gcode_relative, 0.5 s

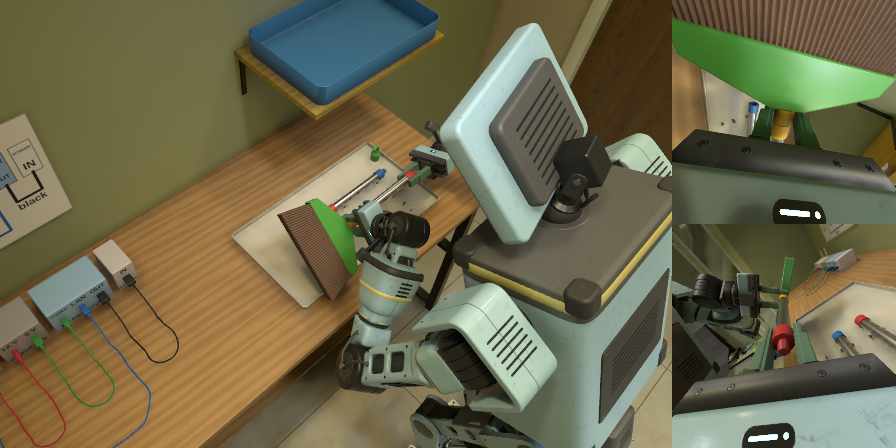R 482 -127 162, 2 100 1, 92 -1 -40, 26. L 484 82 161, 75 0 -66, 66 0 75, 26. Base. Camera -15 726 1285, 38 -45 -81, -71 -71 6

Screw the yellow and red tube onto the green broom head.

T1 G91 G1 X-0.1 Y-0.2 Z0.1 A0.3 B13.6 C-0.1 S21.1
T2 G91 G1 X0.0 Y0.0 Z0.0 A0.0 B0.0 C0.0 S0.0
